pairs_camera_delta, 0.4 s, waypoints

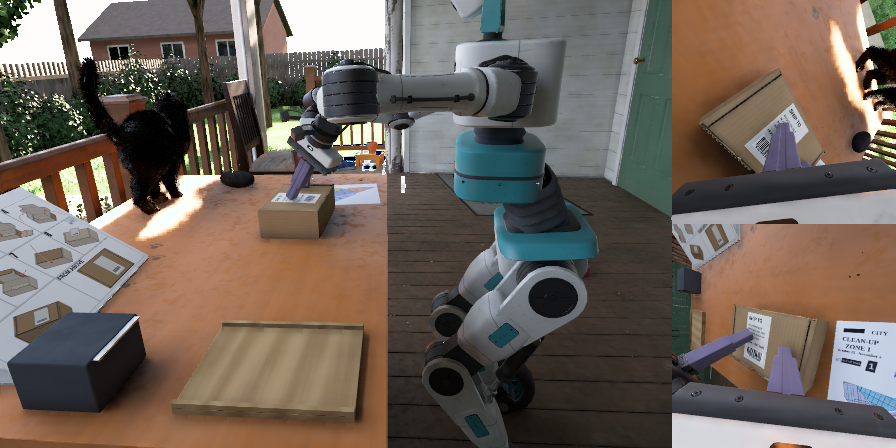R -85 -112 1253, -11 96 -27, 12 28 95, 0. L -110 -77 1154, -42 69 58, -71 -65 26, 0. Base. Camera 413, -5 -94 -35

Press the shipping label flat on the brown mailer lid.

R: position x=+0 y=+11 z=+4 rotation rx=+0.8 ry=+0.3 rz=-0.4 | L: position x=+49 y=-2 z=-6 rotation rx=-0.3 ry=+0.4 rz=-1.3 grip=+1 | base forward=+0 left=+0 turn_left=+0.0
